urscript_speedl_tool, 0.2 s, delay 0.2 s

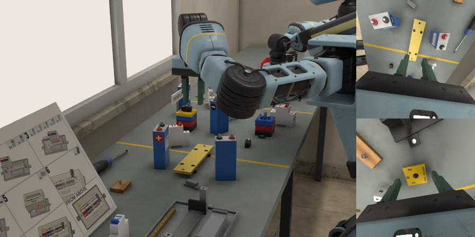R 392 576 1902, 0 100 -1, 85 0 -52, 80. L 34 410 1312, -1 100 0, -92 0 39, 33. Base. Camera 1470, -1 34 94, 100 2 0

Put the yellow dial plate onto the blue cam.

speedl(in_tool([-0.002, 0.000, 0.015, 0.00, 0.00, 0.00]), a=5) # right
rq_move(70) # right
speedl(in_tool([0.000, 0.000, 0.000, 0.00, 0.00, 0.00]), a=5) # left
rq_move(178) # left
set_base([0.000, 0.000, 0.00])
